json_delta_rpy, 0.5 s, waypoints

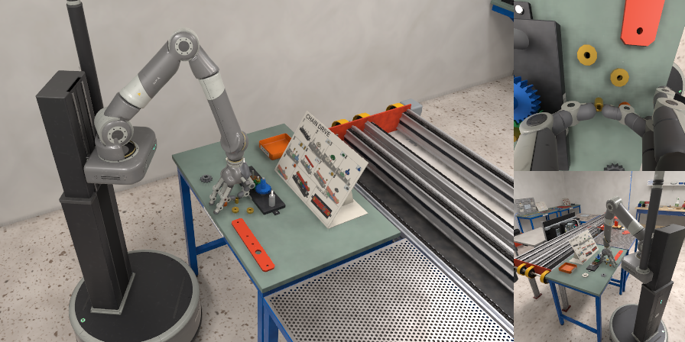R 484 68 23, 0 0 -100, -84 -54 0, 8, tips 0 -18 158, 30 102 174, 0 14 160, -30 96 176. Base. Camera 704 -1501 1352, -7 80 -60, 100 9 0

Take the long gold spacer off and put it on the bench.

{"arm": {"position": {"x": 1.1, "y": 0.2, "z": -0.1}, "grip": 0.07, "thumb": {"thumb_x": 0.0, "thumb_y": -2.0, "thumb_z": 0.0}, "index": {"index_x": 0.0, "index_y": 1.0, "index_z": 0.0}, "middle": {"middle_x": 0.0, "middle_y": 2.0, "middle_z": 0.0}, "ring": {"ring_x": 0.0, "ring_y": -0.1, "ring_z": 0.1}}}
